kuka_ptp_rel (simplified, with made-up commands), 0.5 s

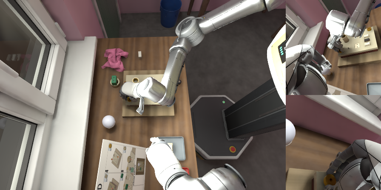R joints 48 13 -64 84 11 -97 97, 663 -6 85, 0 -1 -100, 88 -48 1, 17, tips 16 35 134, 26 68 136, 7 67 135, -11 43 69. L joints 28 65 -18 130 83 -74 -4, 531 269 288, 0 0 -100, -51 86 0, 73, tips 9 10 133, 16 -111 135, 7 -47 80, -11 -43 71. Torso joints 800. Base. Camera 578 290 871, 2 -37 -93, -100 0 -3

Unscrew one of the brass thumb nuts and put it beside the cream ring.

R: PTP_REL {A1 3.54, A2 15.84, A3 -7.16, A4 9.38, A5 15.53, A6 35.47, A7 -38.38}
R: GRIP(1.6)
R: SET_thumb({thumb_x -0.6, thumb_y -0.9, thumb_z 0.0})
R: SET_ring({ring_x 0.0, ring_y 1.1, ring_z -5.5})
L: PTP_REL {A1 -0.24, A2 0.10, A3 0.17, A4 -0.10, A5 0.15, A6 0.14, A7 -0.27}
L: GRIP(72.5)
